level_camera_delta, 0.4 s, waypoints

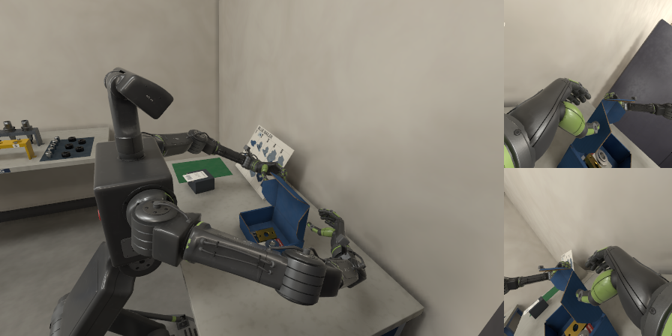R 255 565 744, -63 14 76, 70 -32 64, 52, tips 15 13 124, 21 80 125, 4 81 125, -12 81 122, -27 83 109. L 131 564 1021, 13 15 -98, -94 33 -7, 52, tips 15 -13 124, 21 -80 125, 4 -81 125, -13 -81 122, -27 -83 109. Base. Camera 1569, 2 45 89, 100 -5 0

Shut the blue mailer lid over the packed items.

R468500521496489499500t500500500i500499500r500500500 L495501463504513503501t500500500i500500500m500500500r500500500l500500500 B500500500
